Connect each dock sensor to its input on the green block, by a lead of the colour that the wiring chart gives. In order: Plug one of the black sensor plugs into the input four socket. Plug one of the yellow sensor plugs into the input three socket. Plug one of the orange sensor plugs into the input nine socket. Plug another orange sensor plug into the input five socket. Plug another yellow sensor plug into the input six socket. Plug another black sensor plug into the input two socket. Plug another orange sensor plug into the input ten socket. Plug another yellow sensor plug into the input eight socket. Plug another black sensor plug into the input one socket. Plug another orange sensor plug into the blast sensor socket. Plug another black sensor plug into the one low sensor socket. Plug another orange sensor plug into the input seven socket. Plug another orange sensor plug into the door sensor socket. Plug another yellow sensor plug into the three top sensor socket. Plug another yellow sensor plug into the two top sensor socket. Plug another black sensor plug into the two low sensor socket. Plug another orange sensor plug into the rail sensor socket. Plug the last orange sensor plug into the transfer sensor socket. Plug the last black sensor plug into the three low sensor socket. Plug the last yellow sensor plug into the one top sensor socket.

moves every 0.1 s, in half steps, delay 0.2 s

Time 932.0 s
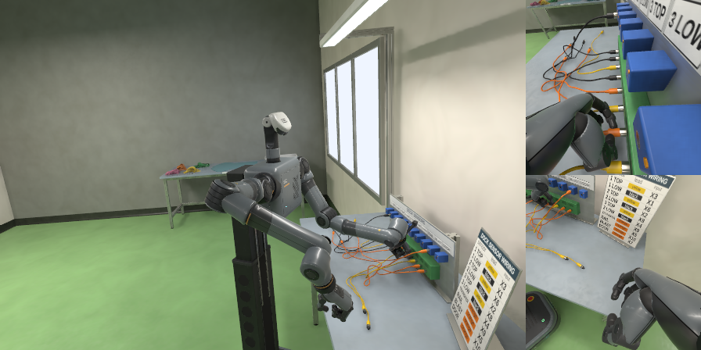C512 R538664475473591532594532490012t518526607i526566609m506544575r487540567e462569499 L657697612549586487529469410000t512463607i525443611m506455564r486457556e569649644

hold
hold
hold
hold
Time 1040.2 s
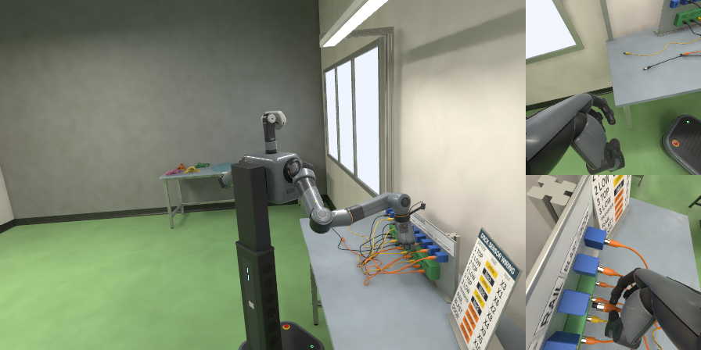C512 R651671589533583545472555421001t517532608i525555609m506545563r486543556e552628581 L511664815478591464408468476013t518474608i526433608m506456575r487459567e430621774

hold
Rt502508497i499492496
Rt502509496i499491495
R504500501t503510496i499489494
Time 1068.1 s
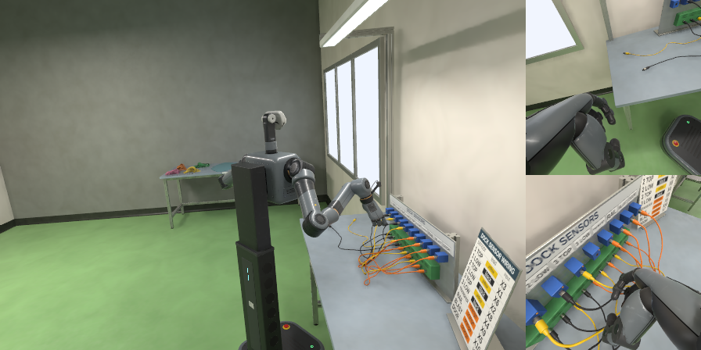C512 R633660645526580554523549416012t518526607i526566609m506544575r487540567e545633585 L512664815478591464408468476013t518474608i526433608m506456575r487459567e430621774

R478510605495466496500e562504520
R475510603495468496500e563506526 L500500500
R473510602495468496500e561508535
R472510603496466495500e559510541
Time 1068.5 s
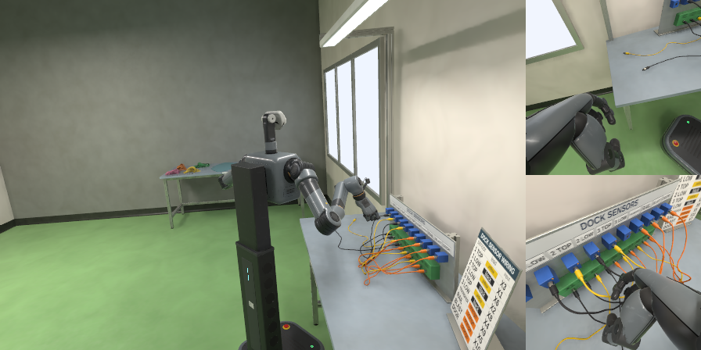C512 R629662668514582555545544422012t518526607i526566609m506544575r487540567e560633588 L512664815478591464408468476013t518474608i526433608m506456575r487459567e430621774

R470512602496466495500e557512547
R467512602496466495500e553514553
R466512601496466495500e548516560
R464514600496466495500e543516563
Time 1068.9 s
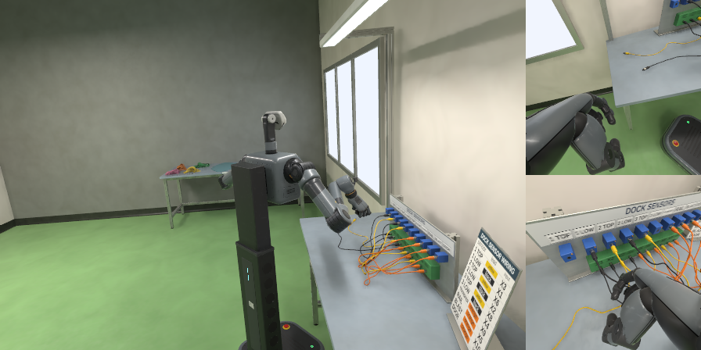C512 R622664690504584554565539434012t518526607i526566609m506544575r487540567e573636597 L511664815478591464408468476013t518474608i526433608m506456575r487459567e430622774

R463514599498466496500e538516567
R463514599499466494500e534514569
R464518600499466494500e529512573
R465520598499468494500e523510574
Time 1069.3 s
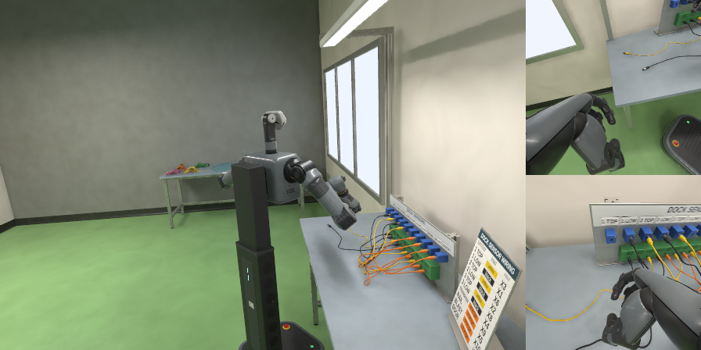C512 R614667712494586551581534452012t518526607i526566609m506544575r487540567e583639611 L511664815478591464408468476013t518474608i526433608m506456575r487459567e430621774

R464522597499468494500e520508571
R465528596500466493500e515506571
R468534595500466493500e512504568
R470546589500468493500e507502562
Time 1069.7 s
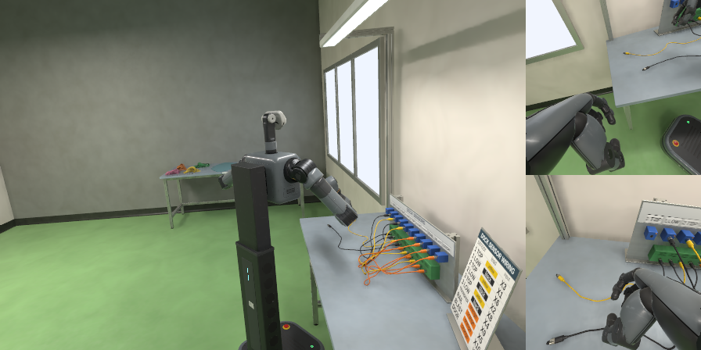C512 R606672734486588546592529473012t518526607i526566609m506544575r487540567e589641628 L511664815478591464408468476013t518474608i526433608m506456575r487459567e430621774

R474560580502468494500e502502551
R482578561503468492500e498502533
R491590543503468492500e496504519
R498588526504474495500e493506510
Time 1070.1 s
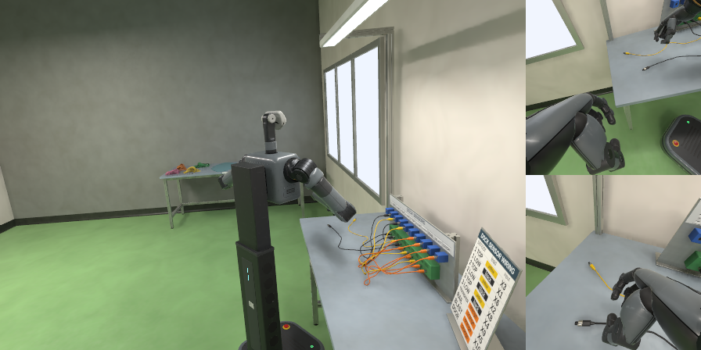C512 R599684752480589541597524497012t518526607i526566609m506544575r487540567e591642642 L511664815478591464408468476013t518474608i526433608m506456575r487459567e430621774

R501574516504482498500e491506506
R501544506503490500500
hold
hold
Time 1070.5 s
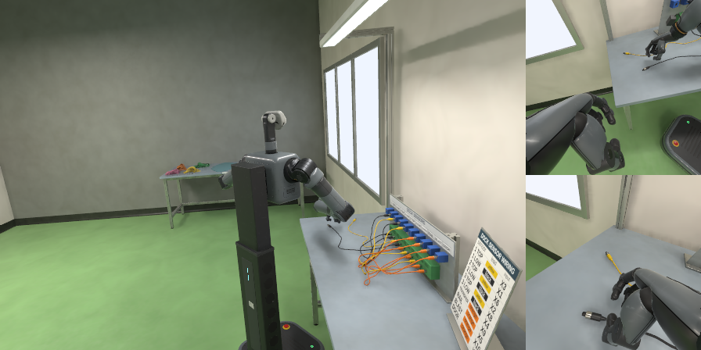C512 R598701758476589538597520515012t518526607i526566609m506544575r487540567e590643646 L512664815478591464408468476013t518474608i526433608m506456575r487459567e430621774

hold
hold
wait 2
R503500500
hold
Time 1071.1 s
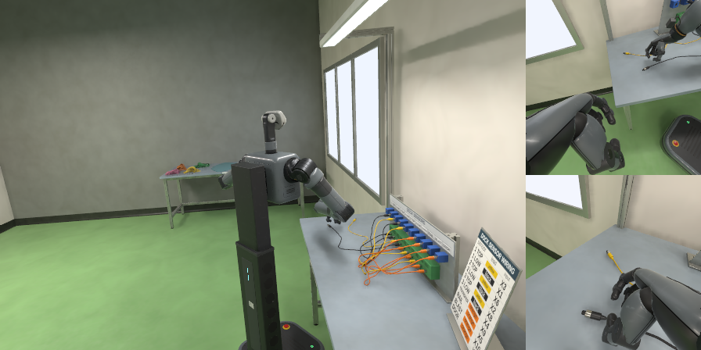C512 R598702758476589539597520515012t518526607i526566609m506544575r487540567e590643645 L511664815478591464408468476013t518474608i526433608m506456575r487459567e430621774

hold
hold
R490516510
R481532523500498500500
R480540525
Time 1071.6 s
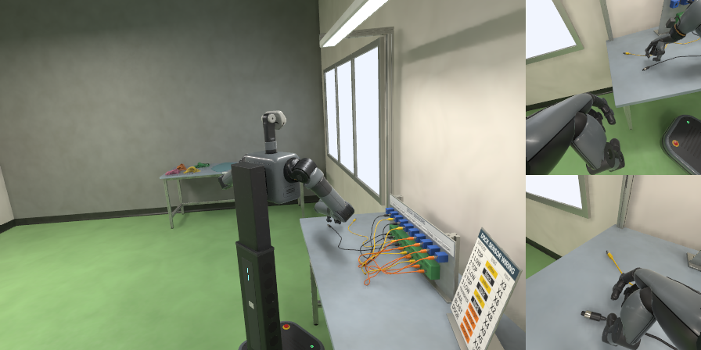C512 R599702758476589539597520515012t518526607i526566609m506544575r487540567e590643645 L511664815478591464408468476013t518474608i526433608m506456575r487459567e430621774

R484540518500498500500
R492536507
R497528500
R500516497
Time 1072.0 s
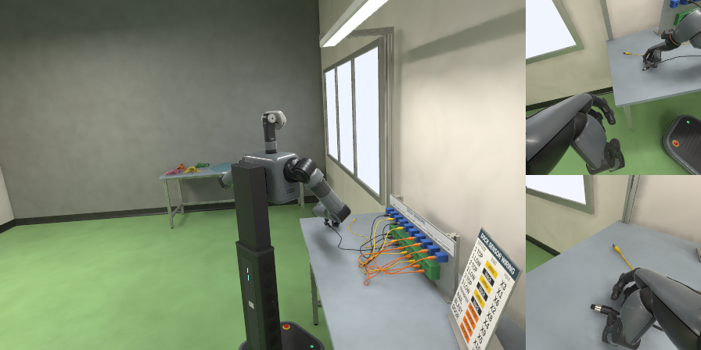C512 R595710762475589538597520516012t518526607i526566609m506544575r487540567e586645651 L511664815478591464408468476013t518474608i526433608m506456575r487459567e430621774

hold
Ri500501501
Ri500501502
hold
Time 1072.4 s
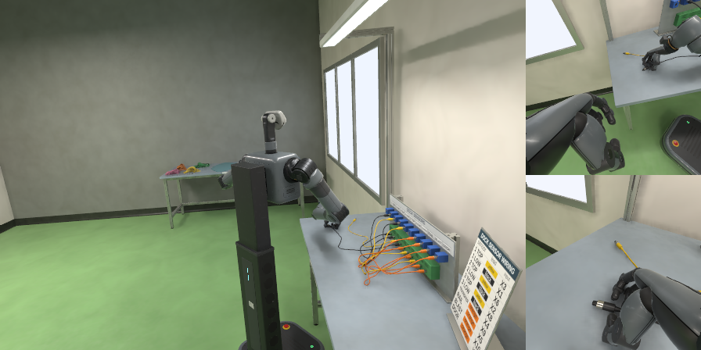C512 R595713763475589539597520517011t518526607i526565608m506544575r487540567e585646651 L511664815478591464408468476013t518474608i526433608m506456575r487459567e430621774

R498506499t500502500i500499501
R498504499t500505500i500496501
R497500500499498502500e507496500
R497502500i500496501e507496500
Ri500495500
